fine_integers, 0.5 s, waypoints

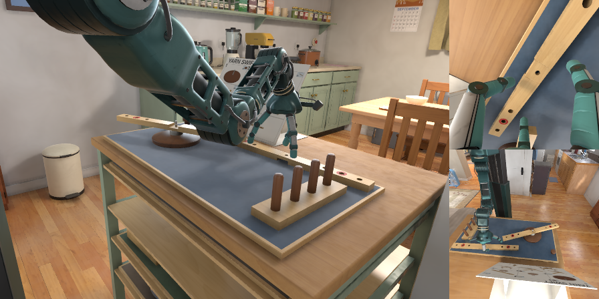R 557 344 55, 0 0 -100, -93 -36 0, 117, tips 0 -27 152, 75 43 152, -76 44 151. Base. Camera 68 -366 332, 38 86 -34, 92 -39 4
55735,34357,5498,25885,-17764,21,11738,0,-2698,15223,7518,4341,15181,-7550,4359,15123,0,0,0

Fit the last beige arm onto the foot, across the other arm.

55752,34494,2942,25895,-17761,24,11736,0,-2706,15223,7507,4346,15187,-7539,4364,15129,-22,0,2
